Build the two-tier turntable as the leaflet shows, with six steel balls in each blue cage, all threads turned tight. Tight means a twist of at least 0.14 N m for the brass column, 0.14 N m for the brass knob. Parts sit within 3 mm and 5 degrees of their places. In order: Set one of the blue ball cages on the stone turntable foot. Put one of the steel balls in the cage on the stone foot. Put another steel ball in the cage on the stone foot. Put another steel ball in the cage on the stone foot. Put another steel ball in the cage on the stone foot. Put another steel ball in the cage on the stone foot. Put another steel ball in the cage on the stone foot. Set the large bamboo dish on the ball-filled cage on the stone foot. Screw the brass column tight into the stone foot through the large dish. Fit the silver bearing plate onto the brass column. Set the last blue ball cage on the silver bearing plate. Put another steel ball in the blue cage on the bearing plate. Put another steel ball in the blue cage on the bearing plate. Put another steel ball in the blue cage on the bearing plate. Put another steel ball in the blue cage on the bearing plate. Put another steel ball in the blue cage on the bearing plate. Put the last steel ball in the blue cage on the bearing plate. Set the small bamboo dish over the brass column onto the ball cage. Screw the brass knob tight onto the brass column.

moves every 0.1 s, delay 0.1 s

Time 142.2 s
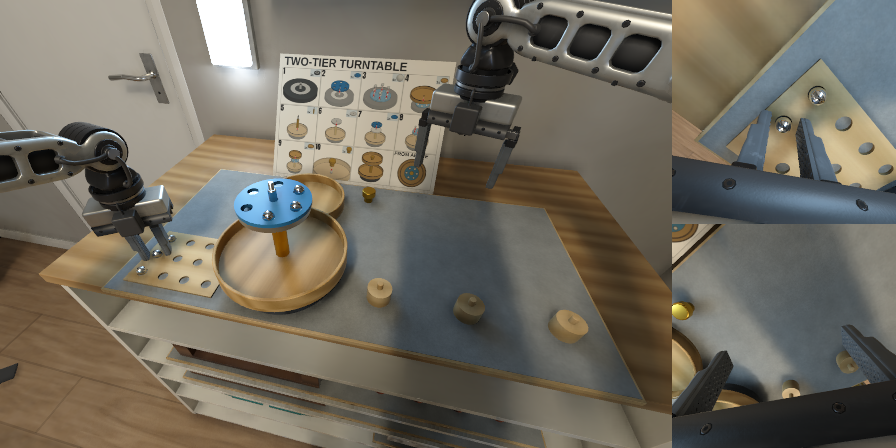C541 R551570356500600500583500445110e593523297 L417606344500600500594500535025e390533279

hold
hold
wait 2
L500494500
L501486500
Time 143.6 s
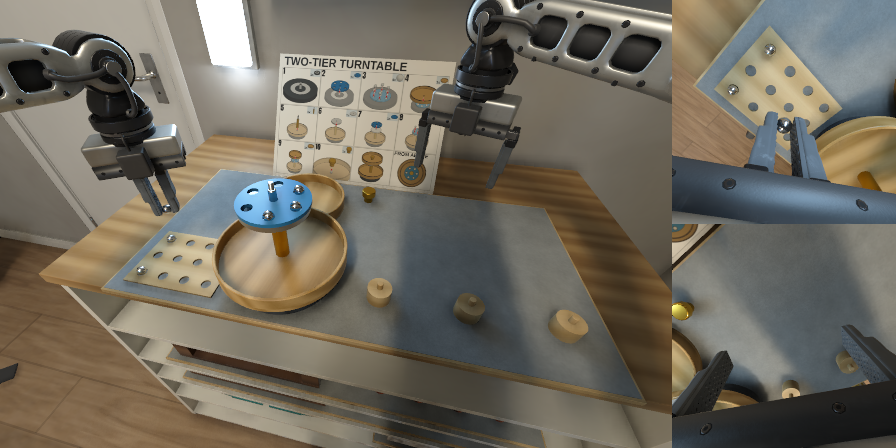C541 R551570356500600500583500445110e593523297 L436576344500600500594500535015e397520283

L545475501
L545476501
L546478500500501499500
L547479501e530486513
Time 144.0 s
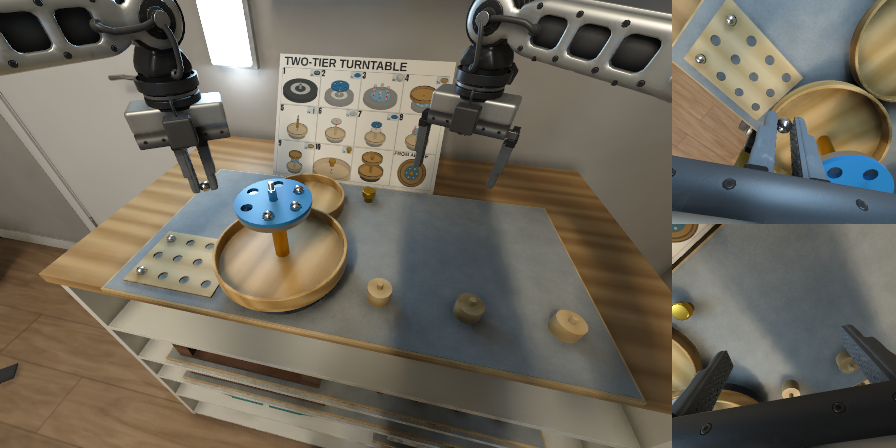C541 R551570356500600500583500445110e593523297 L455566344500600500594500534015e408515290

L548481501e534486513
L547486501
L539498501
L529510501
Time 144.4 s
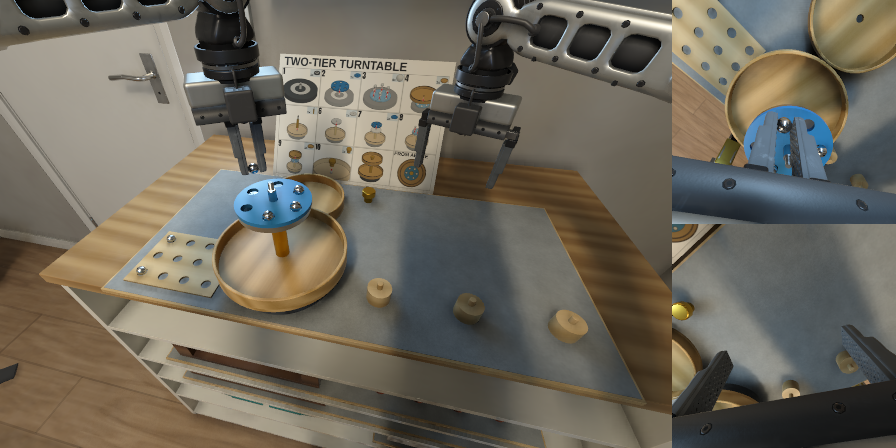C541 R551570356500600500583500445110e593523297 L475561344500600500594500534015e422511295

L516516500
L505514500
L500509500
hold
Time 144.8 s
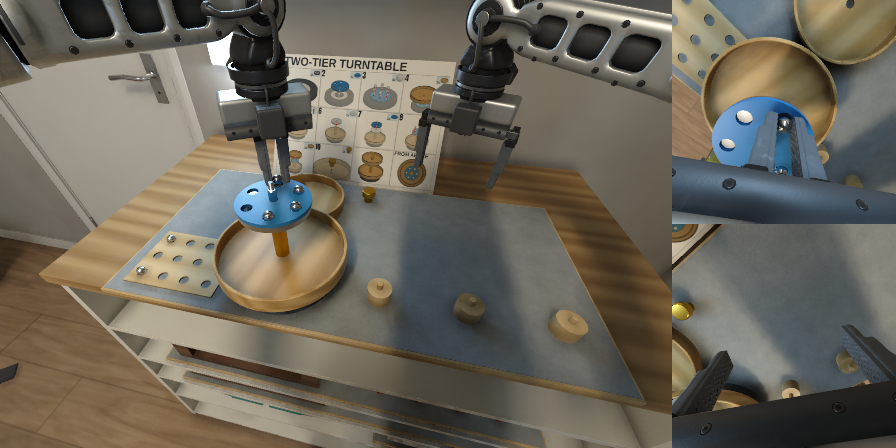C541 R551570356500600500583500445110e593523297 L479566345501600500594499534015e425514297

hold
hold
L500500500500500500512
hold
hold
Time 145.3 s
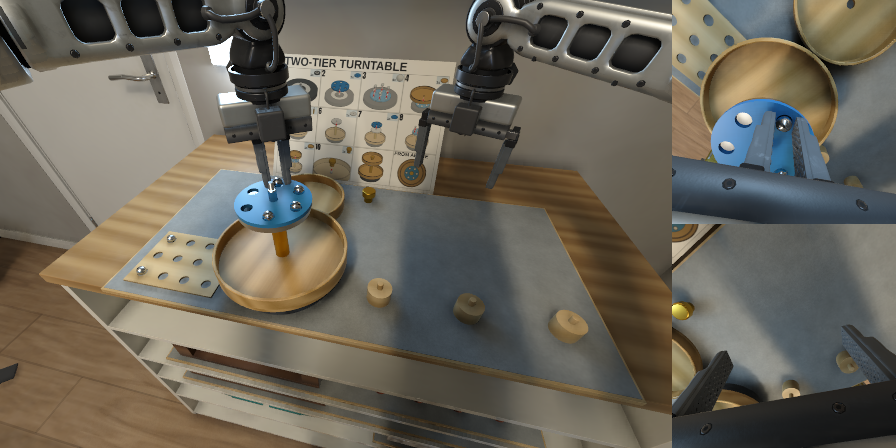C541 R551570356500600500583500445110e593523297 L479566345501600500594499534027e425514297

hold
L500496500
L500490500
L493485501
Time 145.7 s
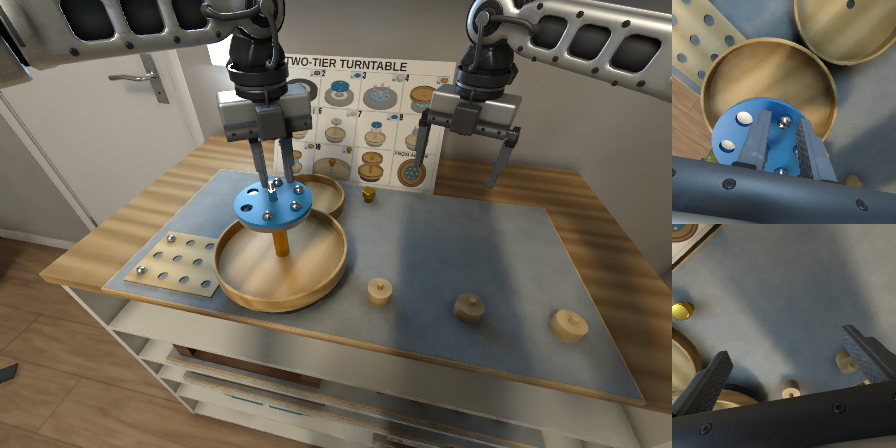C541 R551570356500600500583500445110e593523297 L479565345501600500594499534027e425513296

L481483503
L467491505
L457508506
L452521507500500501500e471509490
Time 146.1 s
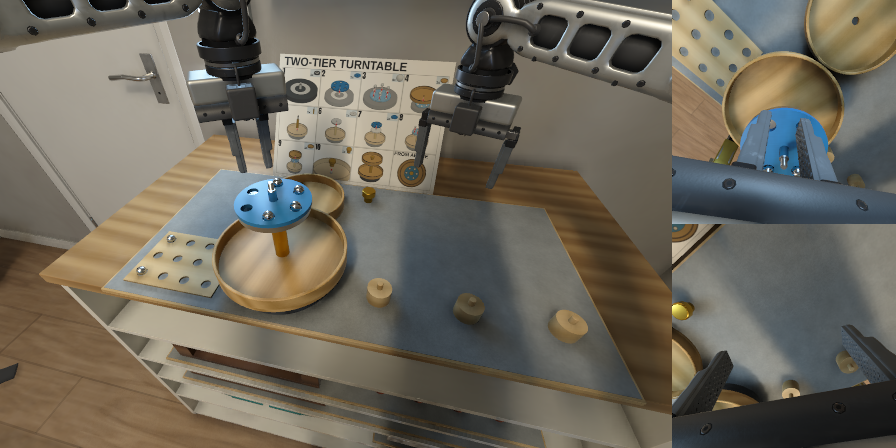C541 R551570356500600500583500445110e593523297 L464563347501600500594499534027e417513294

L451525508
L452524508
L451525507
L451525507
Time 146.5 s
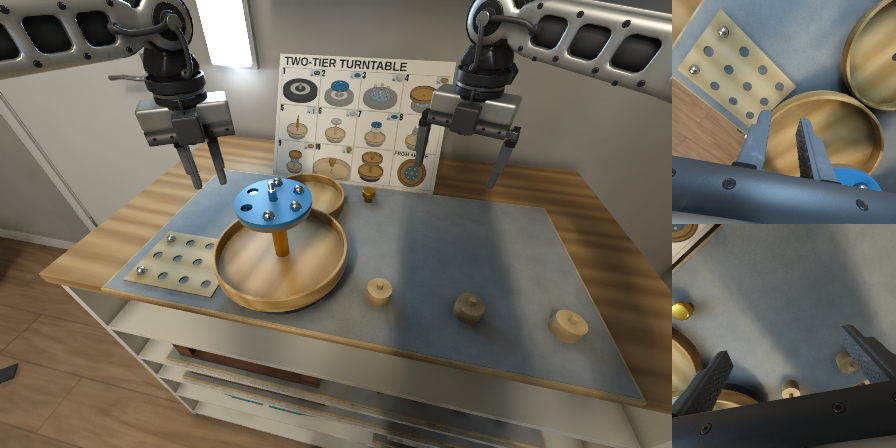C541 R551570356500600500583500445110e593523297 L446572350500600500594500534027e406518289

L451524508
L452526508
L454529507
L464534505
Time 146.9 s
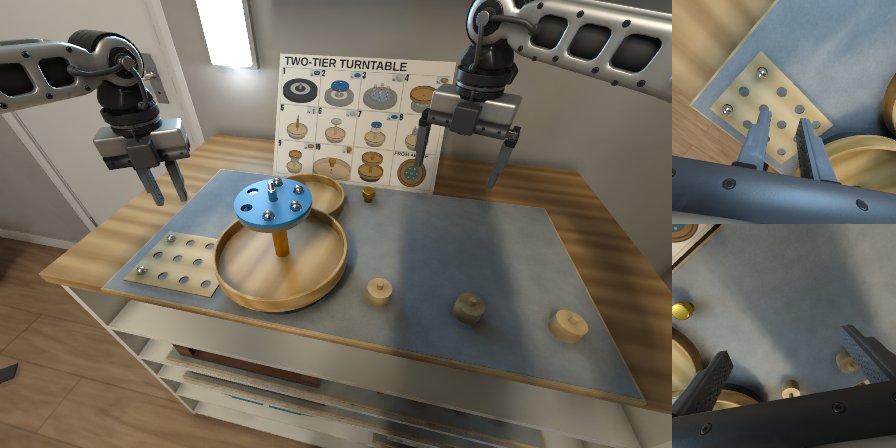C541 R551570356500600500583500445110e593523297 L423586353500600500594500534027e399525286

L478539503e496514499
L490536502
L497526501
L500515500
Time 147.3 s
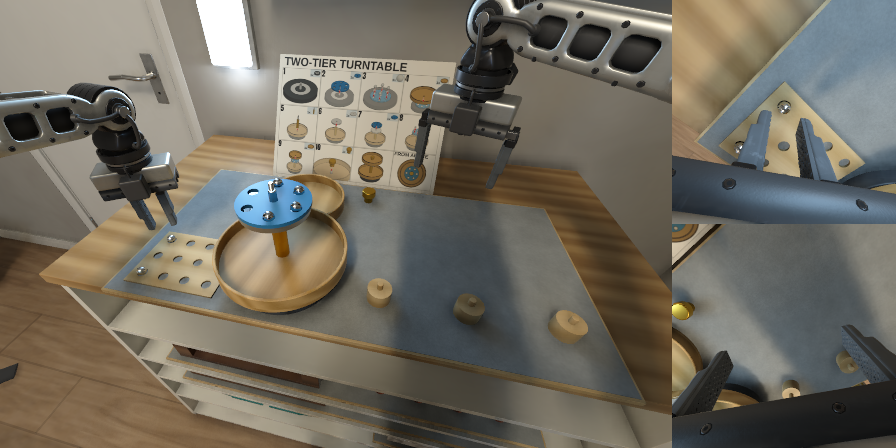C541 R551570356500600500583500445110e593523297 L419598354500600500594500534027e398531286

hold
L500501500
hold
hold
L500506500
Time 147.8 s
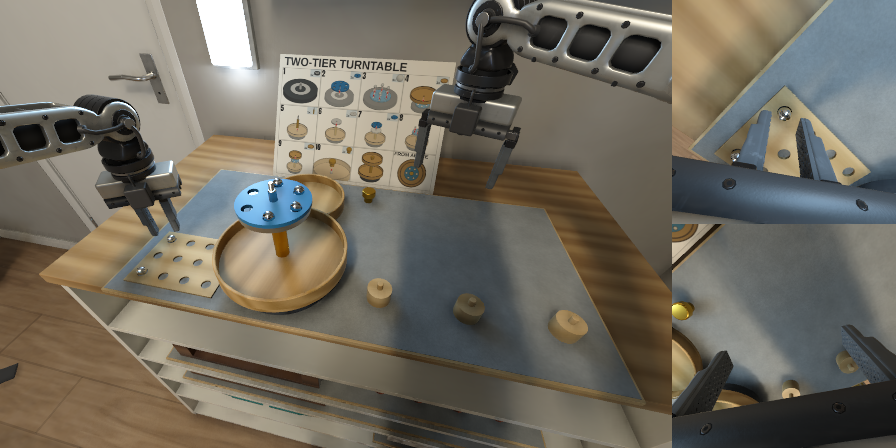C541 R551570356500600500583500445110e593523297 L419600354500600500594500534027e398532286

L501512500
L501515500
L500513500
L500508500
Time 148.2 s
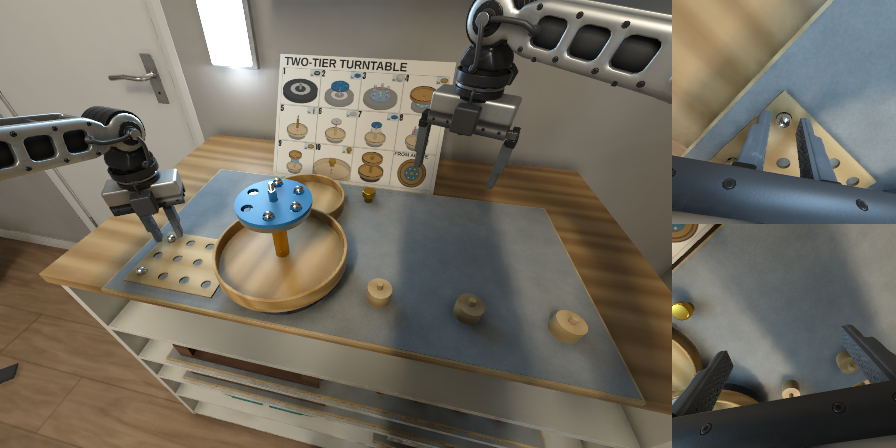C541 R551570356500600500583500445110e593523297 L419605354500600500594500534027e398534287

L500503500
hold
L500500500500500500484
hold
hold
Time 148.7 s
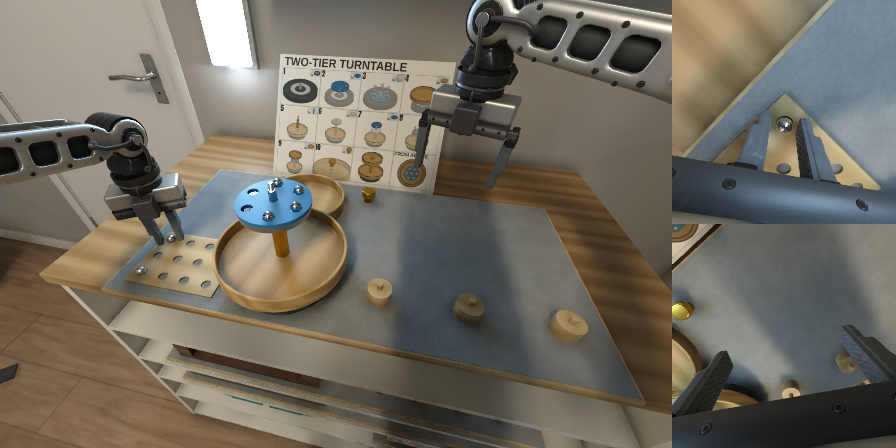C541 R551570356500600500583500445110e593523297 L419606354500600500594500534015e399535287

hold
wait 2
L500493500
L501485500
L503471499
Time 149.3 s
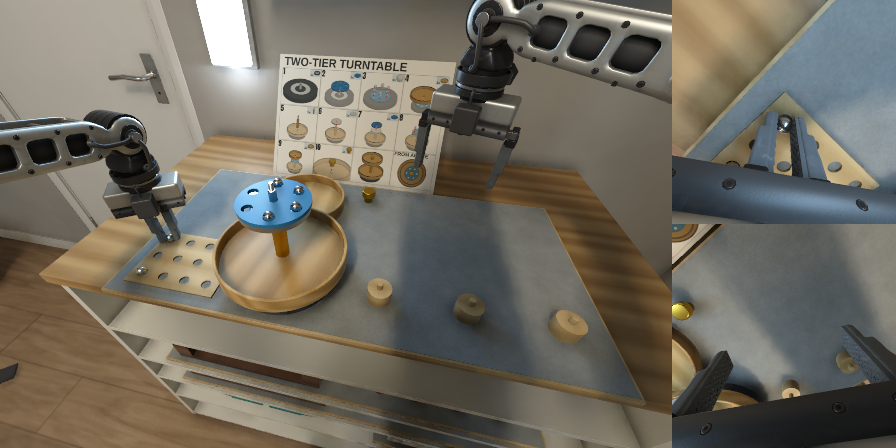C541 R551570356500600500583500445110e593523297 L419603354500600500594500534015e398533286

L505460497
L511453494
L520453491
L528456487
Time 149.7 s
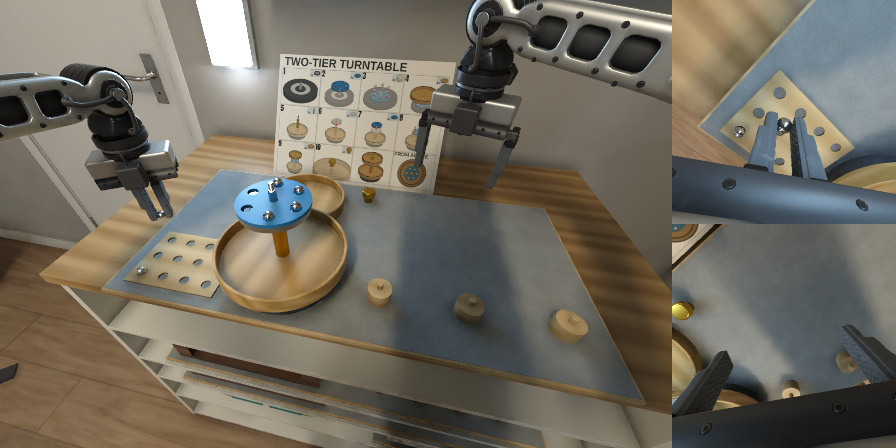C541 R551570356500600500583500445110e593523297 L425582351500600501594500534015e397525284

L535462484e504478498
L540469481
L543474479
L546478479
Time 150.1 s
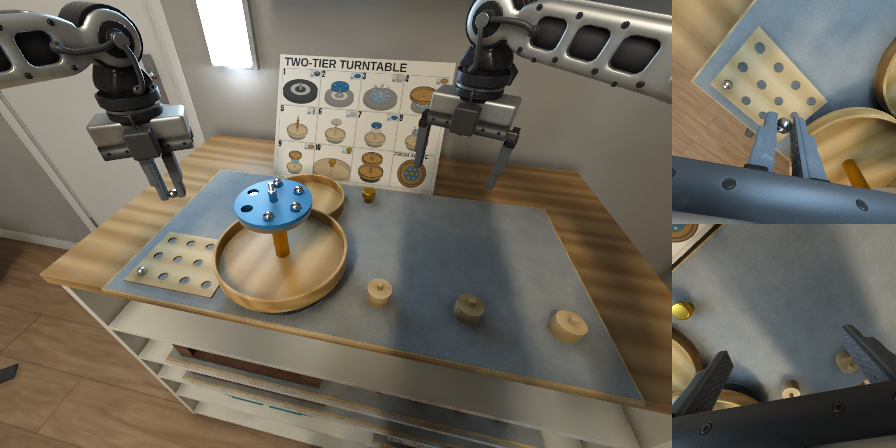C541 R551570356500600500583500445110e593523297 L440571344500600501594500534015e399517284

L547482478
L548484478
L547486478e519485507
L543493480
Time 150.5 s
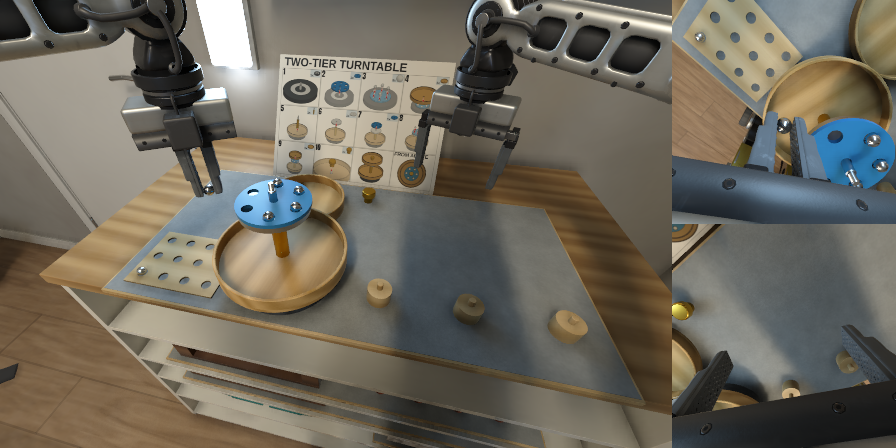C541 R551570356500600500583500445110e593523297 L463563333499600500594500534015e406511287

L535502483
L521509491
L507513497
L500510500
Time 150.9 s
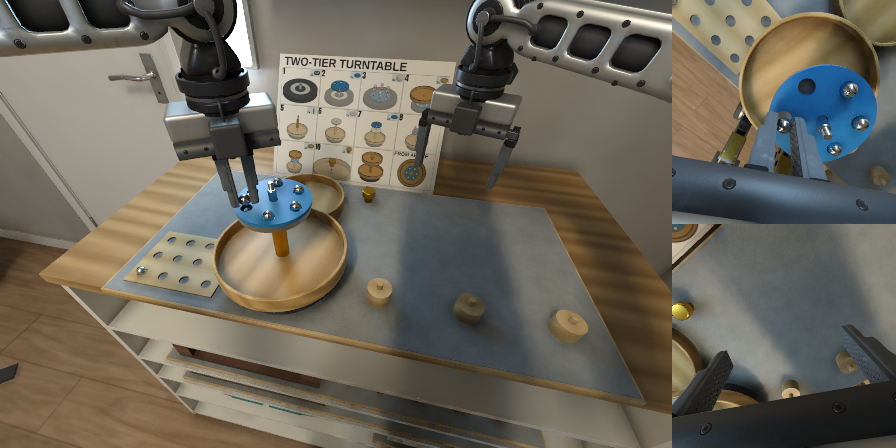C541 R551570356500600500583500445110e593523297 L470566330500600500594500534015e410511290

hold
hold
L500500500500500500512
hold
